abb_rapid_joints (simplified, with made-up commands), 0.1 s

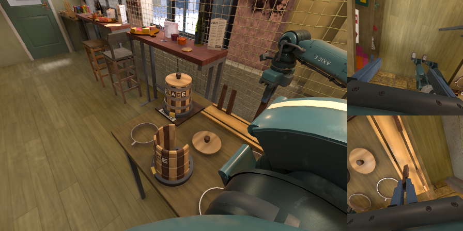R joints 97 114 -89 91 -93 97 -10, 208 -657 1078, 0 -1 -100, -23 -97 1, 7. L joints -6 124 23 95 126 -100 17, 372 412 1296, 0 0 -100, 0 -100 0, 110. Torso joints 488. Base. Head -43 41. Camera 91 -57 1424, 55 -51 -66, -68 -73 0
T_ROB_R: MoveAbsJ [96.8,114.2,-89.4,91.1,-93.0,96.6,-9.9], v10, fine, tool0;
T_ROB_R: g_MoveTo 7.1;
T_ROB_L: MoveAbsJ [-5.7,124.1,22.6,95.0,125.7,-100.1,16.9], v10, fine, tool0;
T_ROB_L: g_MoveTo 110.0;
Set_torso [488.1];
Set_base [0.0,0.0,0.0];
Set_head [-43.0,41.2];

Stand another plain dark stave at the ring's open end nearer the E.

T_ROB_R: MoveAbsJ [97.7,115.9,-89.9,104.7,-91.9,97.4,11.6], v600, fine, tool0;
T_ROB_R: g_MoveTo 0.1;
T_ROB_L: MoveAbsJ [-5.7,124.0,22.5,95.1,125.7,-100.0,17.0], v10, fine, tool0;
Set_torso [489.2];
Set_head [-42.9,41.2];
